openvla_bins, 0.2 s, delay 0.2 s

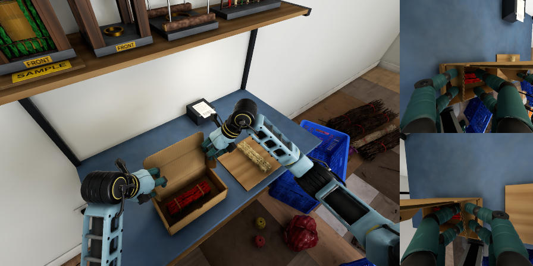R 36 74 695, -41 58 70, 79 -16 60, 0, tips 19 -11 129, 19 4 126, -19 10 130, -19 -6 128. L -143 165 605, 24 24 94, 75 -66 -2, 29, tips 19 22 131, 19 -23 131, -19 -22 131, -19 22 131. Base. Camera 743, 0 -68 -74

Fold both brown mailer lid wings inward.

133 137 125 149 117 137 0 128 128 128 128 128 128 128 128 128 128 128 128 133 137 125 149 117 138 63 128 128 128 128 128 128 128 128 128 128 128 128 128 128 128
